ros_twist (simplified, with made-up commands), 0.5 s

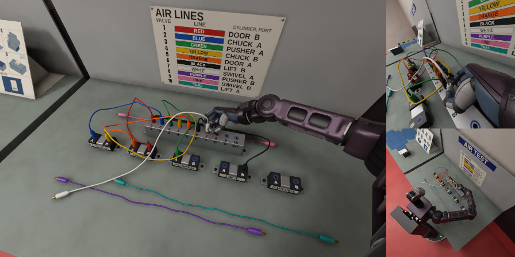R 505 -43 82, -39 70 -60, 90 42 -10, 3, tips 14 27 90, 15 48 93, 6 38 53, -8 37 46, -18 35 42. Base. Head 0 50. Camera 128 -2 532, 64 0 -77, 0 -100 0

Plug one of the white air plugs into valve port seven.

twist: {linear: {x: -0.002, y: -0.006, z: -0.005}, angular: {x: 0.04, y: -0.11, z: 0.01}}
gripper: {position: 0.000}
thumb: {thumb_x: 0.003, thumb_y: 0.020, thumb_z: -0.016}
index: {index_x: 0.005, index_y: -0.017, index_z: -0.021}
middle: {middle_x: 0.000, middle_y: 0.000, middle_z: 0.000}
ring: {ring_x: 0.000, ring_y: 0.000, ring_z: 0.000}
little: {little_x: 0.000, little_y: 0.000, little_z: 0.000}
cmd_vel: {linear: {x: 0.000, y: 0.000}, angular: {z: 0.000}}
head: {pan: 0.00, tilt: 0.00}
